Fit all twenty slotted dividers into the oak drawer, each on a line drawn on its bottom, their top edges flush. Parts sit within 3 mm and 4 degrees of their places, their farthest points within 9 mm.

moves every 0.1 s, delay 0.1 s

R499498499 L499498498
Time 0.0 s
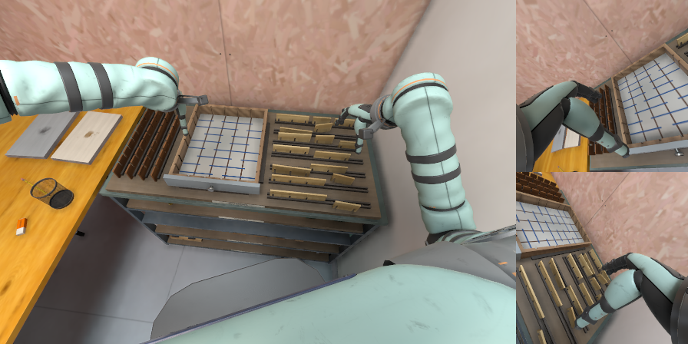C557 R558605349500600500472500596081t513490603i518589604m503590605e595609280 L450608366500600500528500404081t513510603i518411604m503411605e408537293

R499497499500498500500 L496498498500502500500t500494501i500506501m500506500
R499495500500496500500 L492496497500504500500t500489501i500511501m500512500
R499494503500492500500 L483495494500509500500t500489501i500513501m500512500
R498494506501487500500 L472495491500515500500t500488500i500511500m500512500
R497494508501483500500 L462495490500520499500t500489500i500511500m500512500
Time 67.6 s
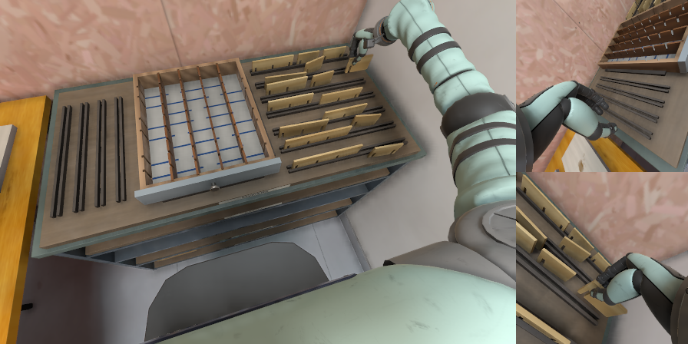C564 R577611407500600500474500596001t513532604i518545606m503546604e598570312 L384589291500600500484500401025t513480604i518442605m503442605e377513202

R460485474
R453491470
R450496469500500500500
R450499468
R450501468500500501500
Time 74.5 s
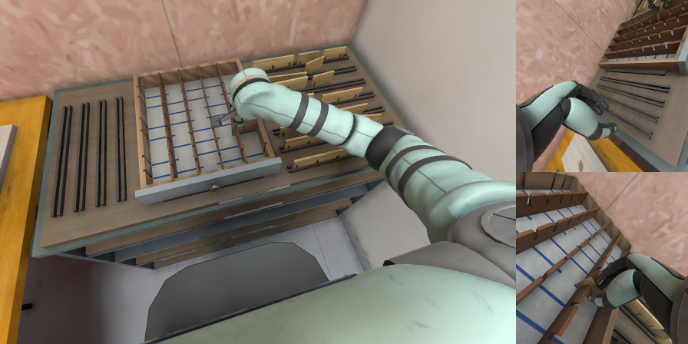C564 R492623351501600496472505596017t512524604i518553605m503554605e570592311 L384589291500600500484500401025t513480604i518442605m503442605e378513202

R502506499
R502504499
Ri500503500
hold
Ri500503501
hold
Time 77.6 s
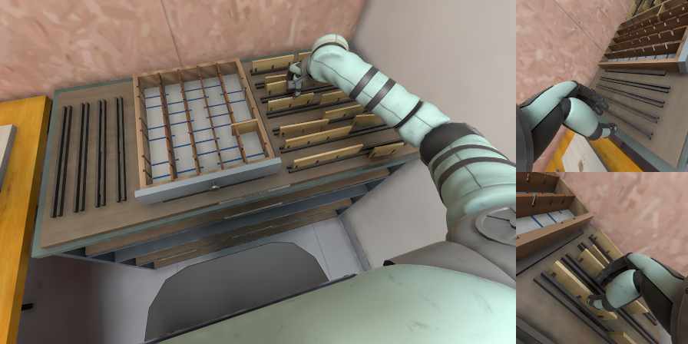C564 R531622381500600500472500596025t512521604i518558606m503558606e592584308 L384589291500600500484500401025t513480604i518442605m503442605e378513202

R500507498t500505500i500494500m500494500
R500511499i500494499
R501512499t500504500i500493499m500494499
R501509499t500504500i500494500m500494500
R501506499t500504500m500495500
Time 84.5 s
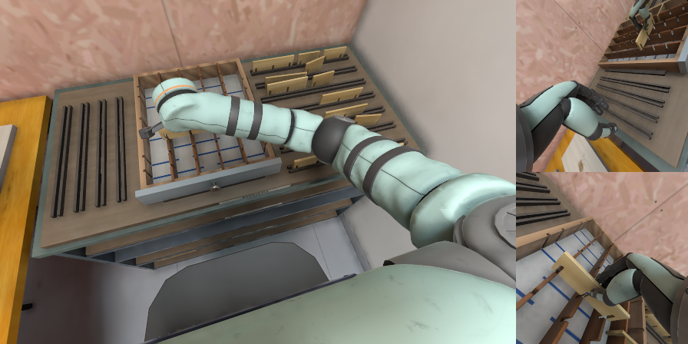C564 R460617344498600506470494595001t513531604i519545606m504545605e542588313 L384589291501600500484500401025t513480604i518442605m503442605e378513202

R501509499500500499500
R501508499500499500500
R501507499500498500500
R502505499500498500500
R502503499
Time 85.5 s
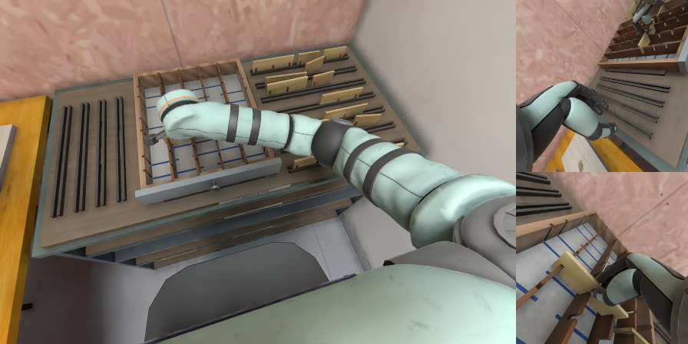C564 R460623344499600505472495596001t513532604i519545606m504545605e542589313 L384589291501600500484500401025t513480604i518442605m503442605e378513202

R501498499500499500500
hold
hold
Rt501509497i499495498m500497498
Rt500501500i500500501m500499500
Rt500499500i500501500m500501500
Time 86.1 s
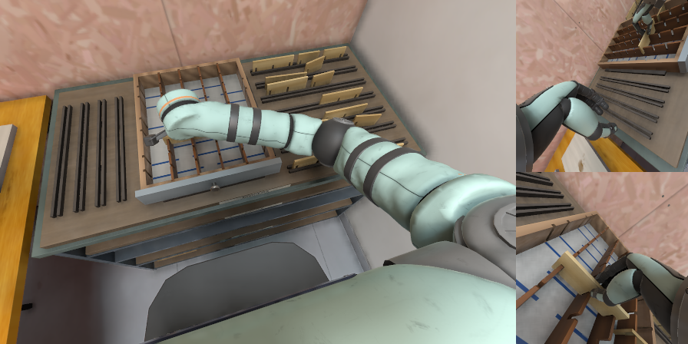C564 R460623344499600505470495595002t513531604i519545606m503545605e542589313 L384589291501600500484500401025t513480604i518442605m503442605e378513202

Rt500499500i500501500m500502500
Rt500498500i500504500m500502500
Rt500498500i500504499m500503500
Rt500494500i500511498m500507500
Ri500508498
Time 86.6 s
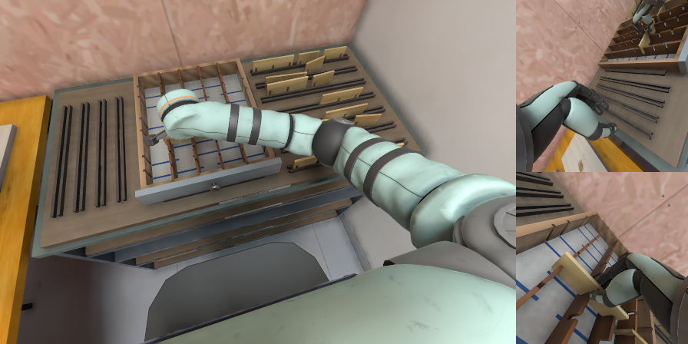C564 R460623344499600505470495595008t512528604i519547606m503549606e542589313 L384589291501600500484500401025t513480604i518442605m503442605e378513202

Rt500498500
Ri499501501
hold
Ri499499500
R501494500
R501488500
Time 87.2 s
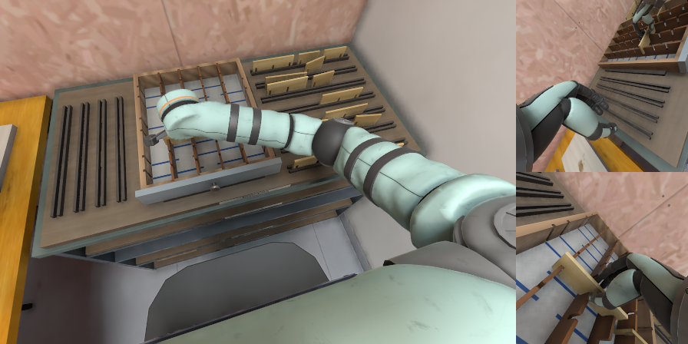C564 R460623344499600505470495595017t512525604i518554606m503554606e542589313 L384589291501600500484500401025t513480604i518442605m503442605e378513202

R502485498499500500500
R502486496497500500500
R502490494495501499500
R503494492493501499500
R503498493494501499500
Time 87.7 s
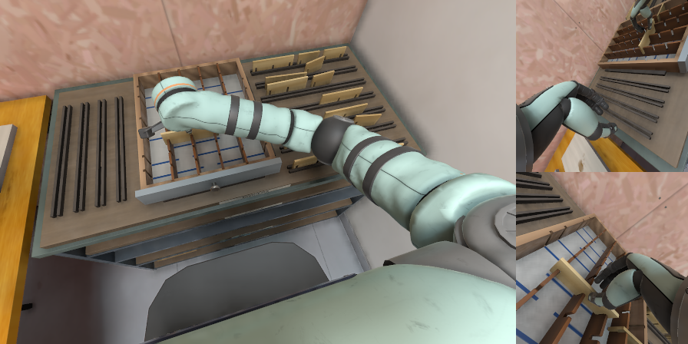C564 R460617343500600501471499596017t512525604i517554605m503554606e541588313 L384589291500600500484500401025t513480604i518442605m503442605e378513202

R502502496
R502505499
R501508499499500500500
R501509499
R501510499
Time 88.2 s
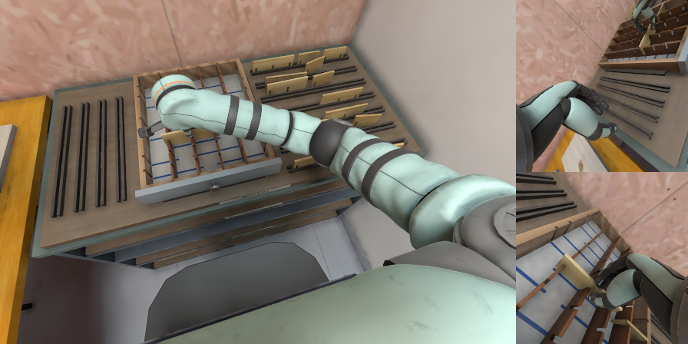C564 R461620341501600495472505596017t512525604i517554605m503554605e541589312 L384589291500600500484500401025t513480604i518442605m503442605e378513202

R501509500
R501507499
R501505499
R501505499
hold
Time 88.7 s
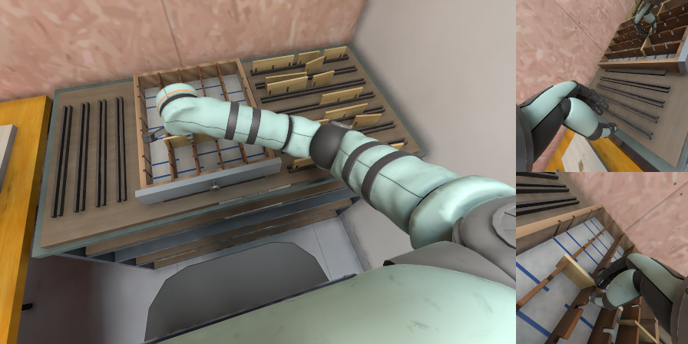C563 R460624342501600495472505596016t512525604i517553605m503553605e541590312 L384589291500600500484500401025t513480604i518442605m503442605e378513203

Ri500502501
hold
Ri501502501m500502501
Ri501503501
R502501498t500496500i501508501m500507501
R502494498i501509501m500508501
R506484501i501508501m500507501e502494505
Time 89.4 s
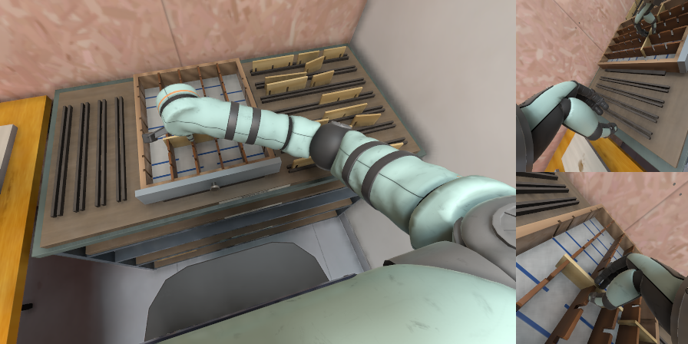C564 R461623341501600495472505596021t512523604i518556605m503556605e541590312 L384589291501600500484500401025t513480604i518442605m503442605e378513203

R513473505i500502500m500502500e508491509
R527471510i499498500m500498500e520493509
R543477516501500500500e534496508
R553484521i500498500e545497506
R557491523e549497503
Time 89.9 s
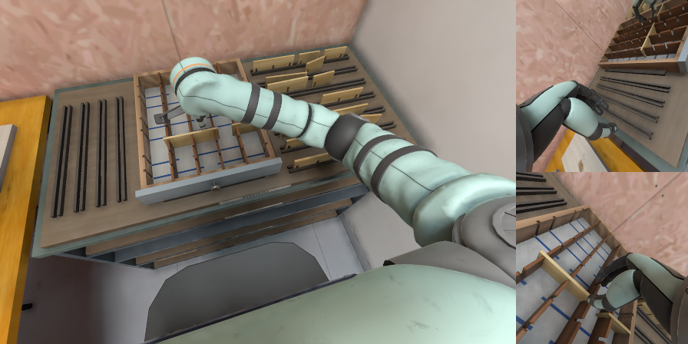C564 R472613346501600496472504596026t512521604i518559606m503559606e551587315 L384589291501600500484500401025t513480604i518442605m503442605e378513202

R558496523500500500500i500499500e550496499
R557498523501500500500
R557498523
R558499523
R558499523501501500500
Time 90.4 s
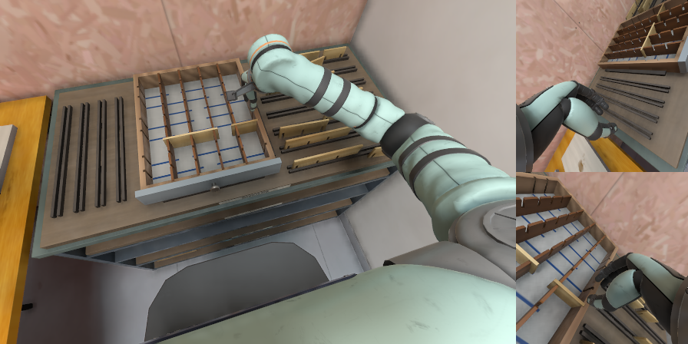C564 R506610360500600497471503596025t512521604i518558606m503558606e583584313 L384589291501600500484500401025t513480604i518442605m503442605e378513202

R557499523
R557499523
R557499524501500500500
R557499524
R557499523501500500500
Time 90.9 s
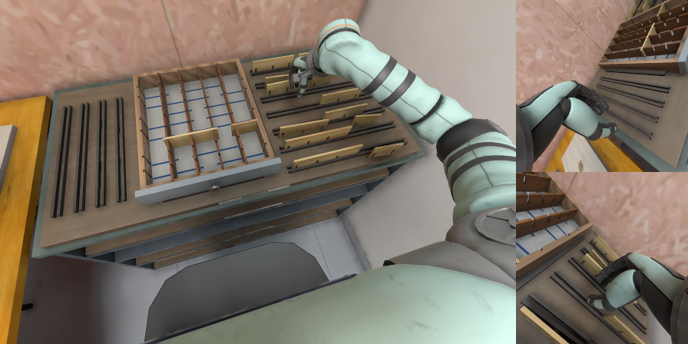C564 R534611372500600498472502596025t512521604i518558606m503558606e599579306 L384589291501600500484500401025t513480604i518442605m503442605e377513202

R557500523
R557502523501500500500
R555506521
R550510520
R540515516501501500500
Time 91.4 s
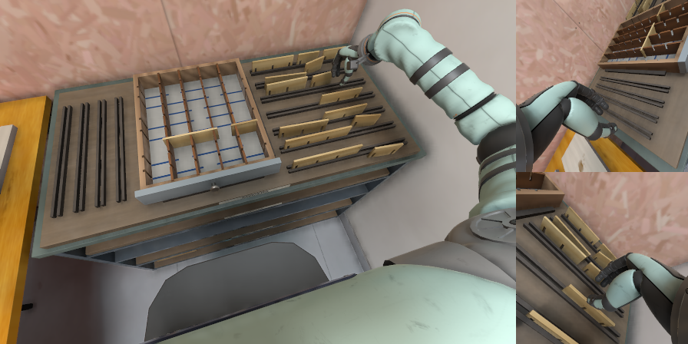C564 R568613387499600499471501596025t512521604i518558606m503558606e610574300 L384589291500600500484500401025t513480604i518442605m503442605e377513202

R528519511
R516519505501500499500
R506514502
R501507500
R500502499
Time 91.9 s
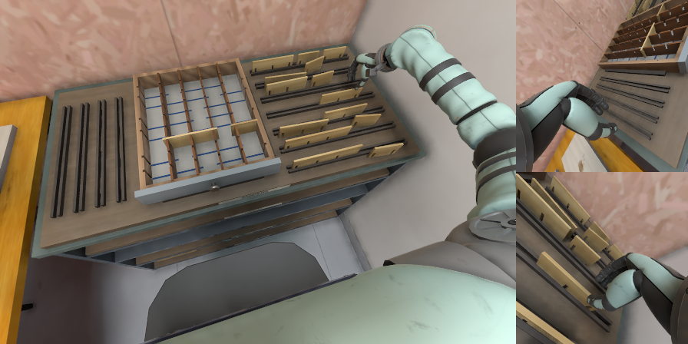C564 R579622392499600500472500596025t512521604i518558606m503558606e608577300 L384589291500600500484500401025t513480604i518442605m503442605e377513202

hold
hold
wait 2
R499499499
hold
hold
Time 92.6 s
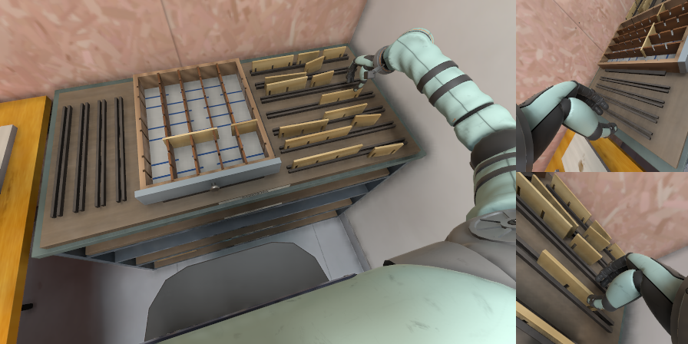C564 R578623392500600500472500596025t512521604i518558606m503558606e608577300 L384589291500600500484500401025t513480604i518442605m503442605e377513202

hold
R500502498t500505500i500494500m500494500
R499506497
R500510498i500494499m500494499
R500512499t500504500i500494499m500494499
R500509499t500504500i500495500m500494500
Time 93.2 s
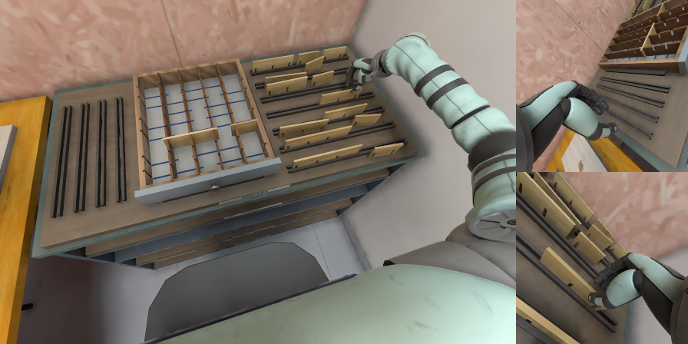C564 R578626391500600500472500596015t512525604i518552605m503552606e608578299 L384589291500600500484500401025t513480604i518442605m503442605e377513202

R500506499t500504500
R500503499t500504500i500496500m500495500
Rt500504500i500495500m500494500
R501499499t500501500i500495500m500499500
Rt501507497i500497498m500498498
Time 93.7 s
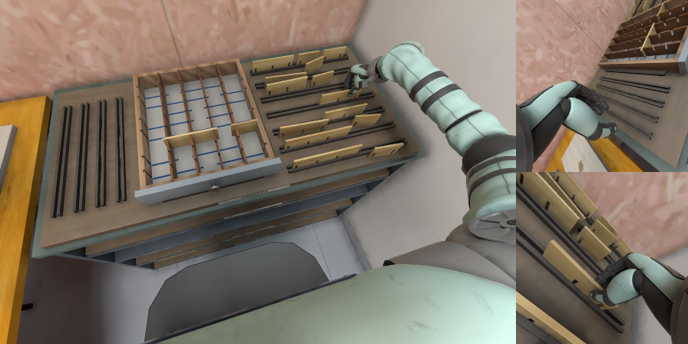C564 R578630391500600500472500596004t512529605i518546606m503545606e607580299 L384589291500600500484500401025t513480604i518442605m503442605e377513202

R500499499t502514495i499493496m500496497
Rt502520492i499490494m500494496
Rt502518493
Ri499489495
Rt503517493m501494497
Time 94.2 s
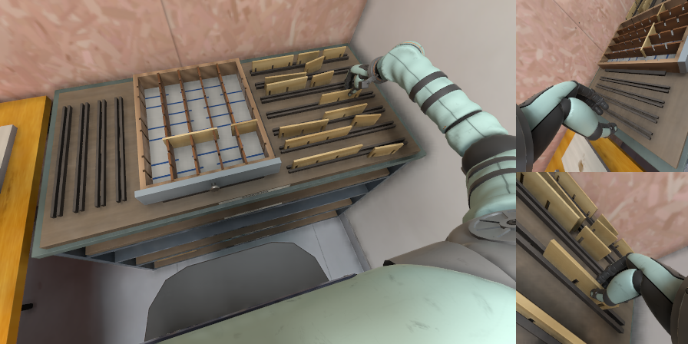C564 R578630391500600500472500596001t513531604i518545605m503545605e607580299 L384589291500600500484500401025t513480604i518442605m503442605e377513202

hold
hold
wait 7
R500493499500499500500
R500486499500498500500
R501475499500498500500
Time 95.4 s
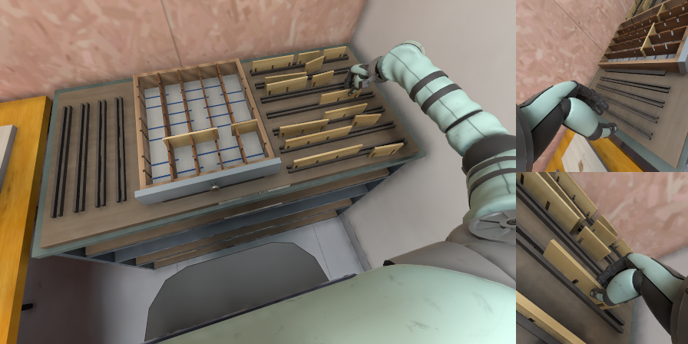C564 R578629391500600500471500596001t513532604i518545605m503545605e607580299 L384589291500600500484500401025t513480604i518442605m503442605e377513202

R500465499
R498461498500499500500
R493462497
R477468494
R462476491500500501500
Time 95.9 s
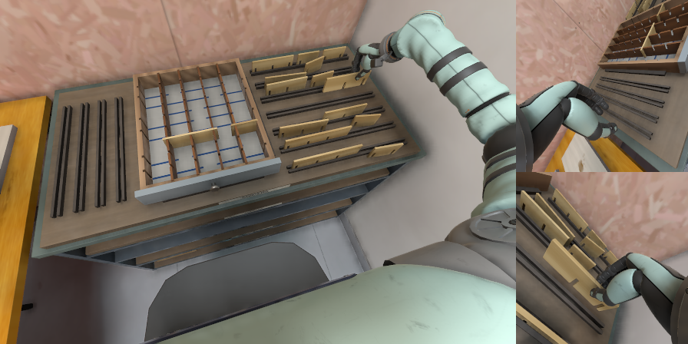C564 R577612391500600500469500595001t513532604i518545605m503545605e610572300 L384589291500600500484500401025t513480604i518442605m503442605e377513202

R451484489e488504510
R444490488501500501500
R442495487
R442498486
R442499487
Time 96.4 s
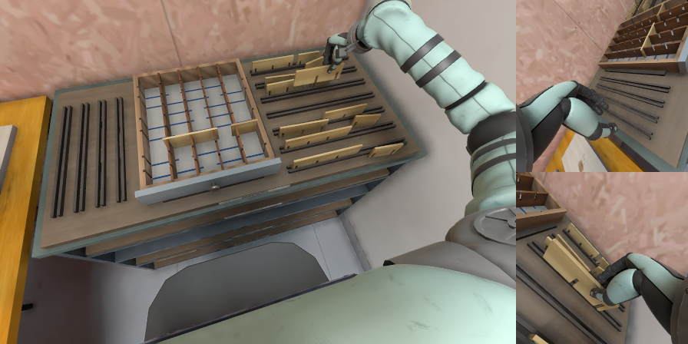C564 R547605384499600501469499595001t513532604i518545605m503545605e601574307 L384589291500600500484500401025t513480604i518442605m503442605e377513202

R442499487501500501500
R443499487
R443499486
R443499486
R442500487501499501500
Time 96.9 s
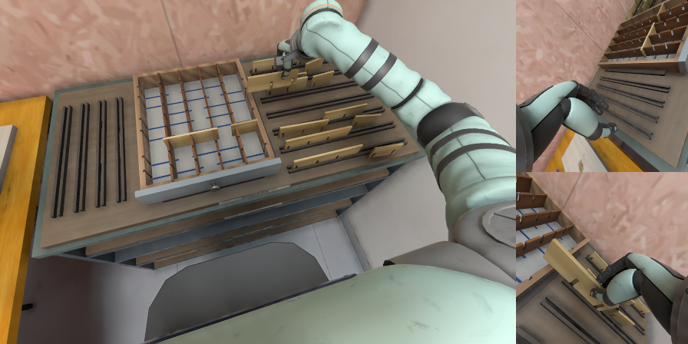C564 R518605378499600502470498595001t513532604i518545605m503545605e586578315 L384589291500600500484500401025t513480604i518442605m503442605e377513202

R443500487
R443500487501500501500
R443499486
R444499486
R444500487501500501500
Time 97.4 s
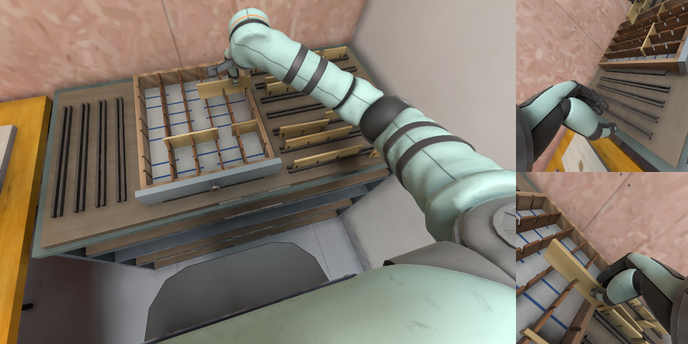C564 R482606370498600503469497595001t513532604i518545605m503545605e556580320 L384589291500600500484500401025t513480604i518442605m503442605e378513202

R444501487
R447502487
R452503488501500501500
R460506491
R471508493
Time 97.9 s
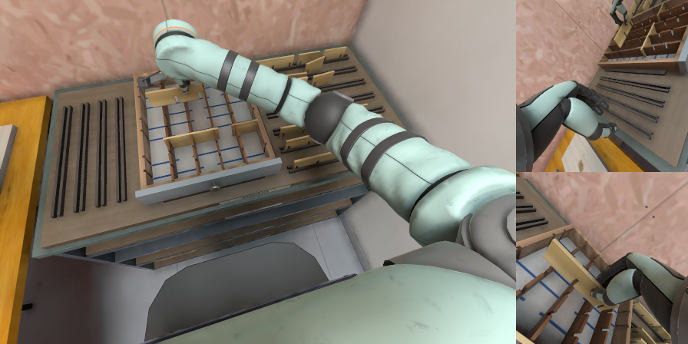C564 R453608364498600504469496595001t513532604i518545605m503545605e530576316 L384589291500600500484500401025t513480604i518442605m503442605e378513202

R484508496
R495507498
hold
R502500500
R501499500
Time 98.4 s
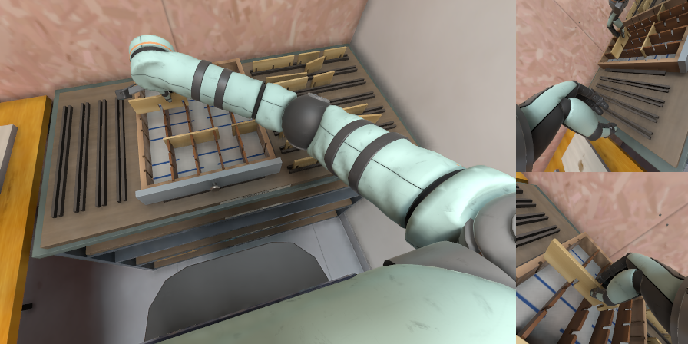C564 R446612362497600504469495595001t513532604i518545605m503545605e526576314 L384589291500600500484500401025t513480604i518442605m503442605e378513202

hold
hold
R502503499499499501500
R503507498498499500500
R503506499498499500500
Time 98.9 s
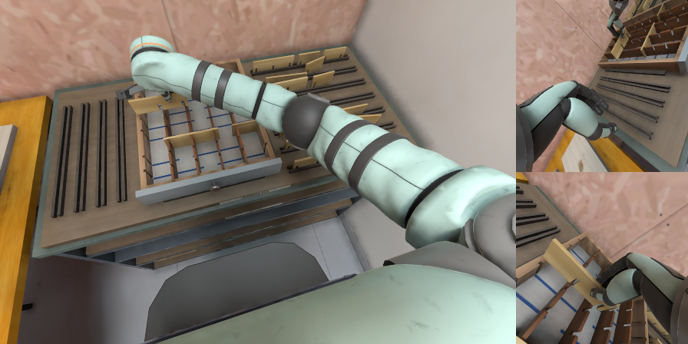C564 R446613363497600504469495595001t513532604i518545605m503545605e526576314 L384589291501600500484500401025t513480604i518442605m503442605e378513202

R502504499498499500500
R501503499
R501502499
R501502498
R500502498
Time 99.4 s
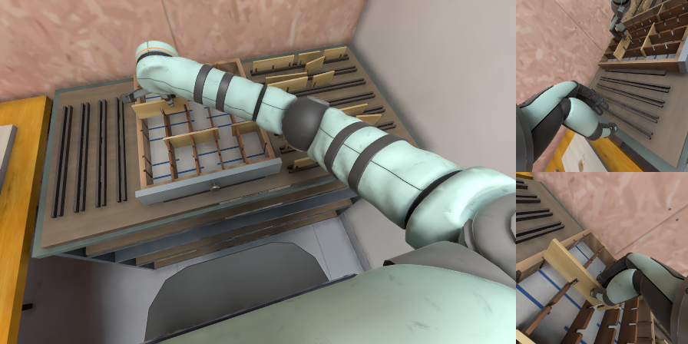C564 R447616362497600501468498595001t513532604i518545605m503545605e526577314 L384589291501600500484500401025t513480604i518442605m503442605e378513202

hold
hold
R501501499
R501503499501500501500
R502507499
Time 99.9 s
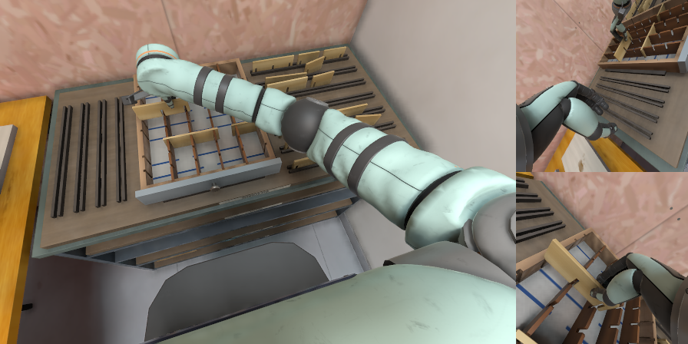C564 R446618362497600501468498595001t513532604i518545605m503545605e526578313 L384589291500600500484500401025t513480604i518442605m503442605e378513202

R502510499
R501512500
R501513500
R502514499e499501499
R502515499
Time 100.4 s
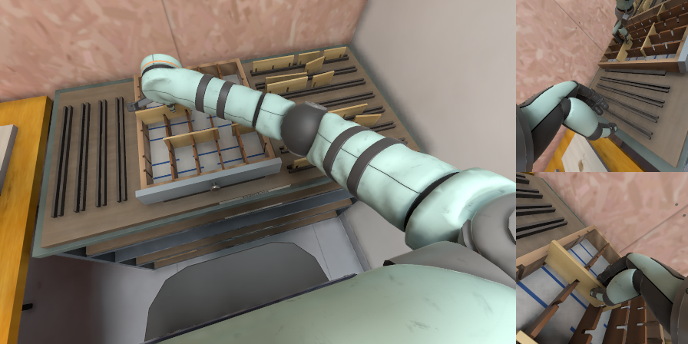C563 R446623362496600502468497595001t514532604i518545605m503545605e526579313 L384589291500600500484500401025t513480604i518442605m503442605e378513203

R501513500
R501512499
R501508499
R501505499
R501503499
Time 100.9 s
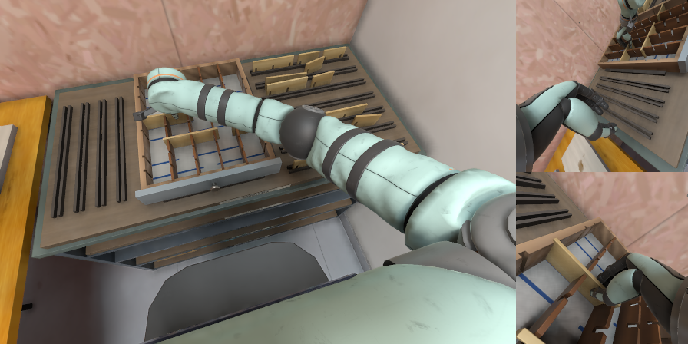C564 R446629362496600502468497595001t514532604i517545605m503545605e525580311 L384589291500600500484500401025t513480604i518442605m503442605e378513202

hold
hold
hold
R501500499t501508497i500494498m500497499
R501499499t500501500i500500501m500500501
R501499499t500499500i500501500m500501500
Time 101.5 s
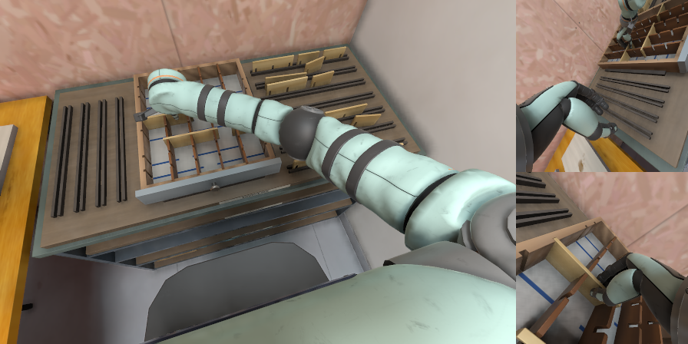C563 R446629362496600502468497595002t514531604i518545605m503545605e525580312 L384589291501600500484500401025t513480604i518442605m503442605e378513202

R501497499t500499500i500501500m500502500
R502489499t500498500i500502499m500502499
R503480499t500498499i500503499m500503499
R506471500t500492500i500510500m500510500
R512465500
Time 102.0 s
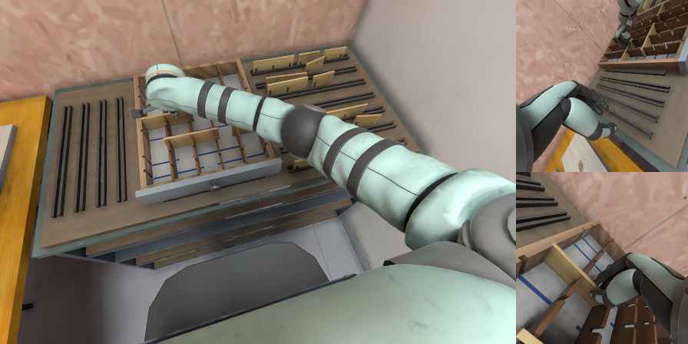C564 R447624362496600502468497595008t513528604i518549605m503549604e527579313 L384589291501600500484500401025t513480604i518442605m503442605e378513202

R530468501m500507501
R548475502i500503500e544506513
R560484503499501499500e553508511
R566491504m500501500
R567496504
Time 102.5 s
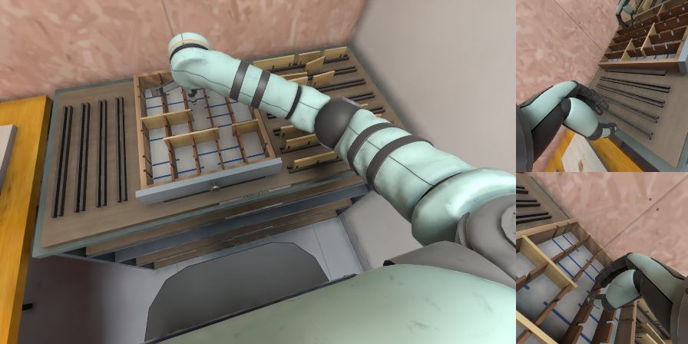C564 R465611363496600502468497595024t513522604i518558605m503557605e545581318 L384589291501600500484500401025t513480604i518442605m503442605e378513202

R567498504
R567500503499501498500
R567500503
R568500504499501499500
R568500504
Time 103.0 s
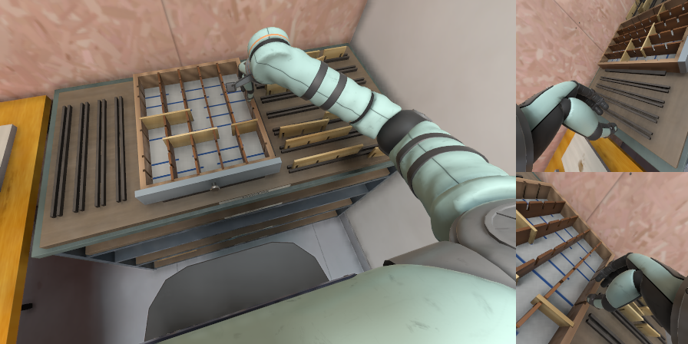C564 R505610366498600501469498595024t513521604i518558605m503558605e583584313 L384589291501600500484500401025t513480604i518442605m503442605e378513202

R567500504499501499500
R566500504
R566501504
R566502504500501499500
R562507503
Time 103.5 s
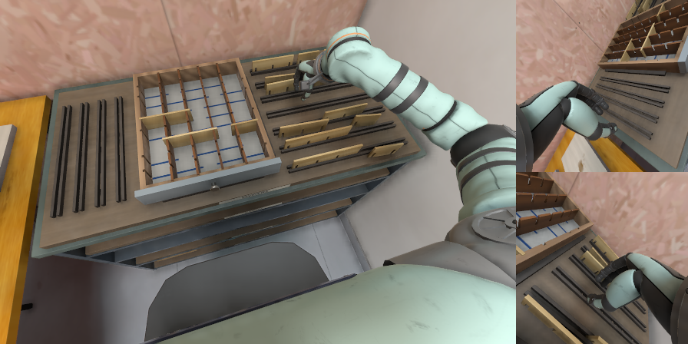C564 R541611369498600501470499595024t513521604i518558605m503558605e609576299 L384589291501600500484500401025t513480604i518442605m503442605e377513202

R557512503499501499500
R544517502
R529521501
R515518501
R505512500
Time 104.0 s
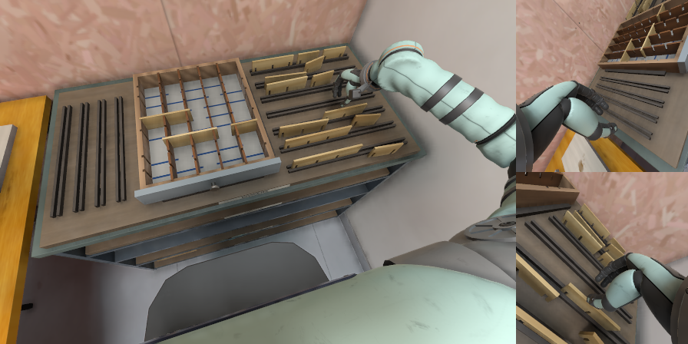C564 R565620370499600500471500596024t513521604i518558605m503558605e617574290 L384589291500600500484500401025t513480604i518442605m503442605e377513202

R500505499
R500501499
hold
hold
R500502498t499502500i500498500m500497500
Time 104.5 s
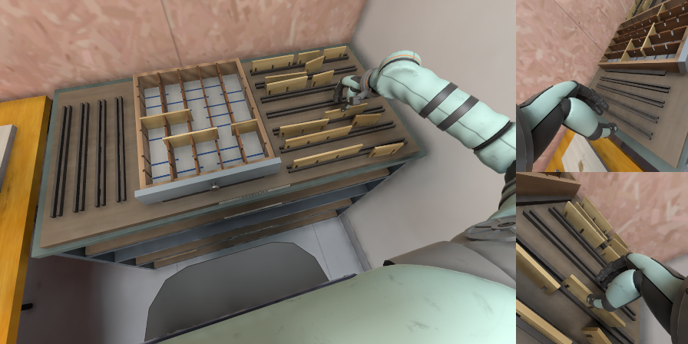C564 R565623370499600500471500596024t513521604i518558605m503558605e617575289 L384589291500600500484500401025t513480604i518442605m503442605e377513202

R500506498t499504500i500495500m500495500
R500510498m500495500
R500511499t500504500i500495500m500494500
R500509499t500503500i500495500m500494500
R501506499t500503500i500495500m500494500
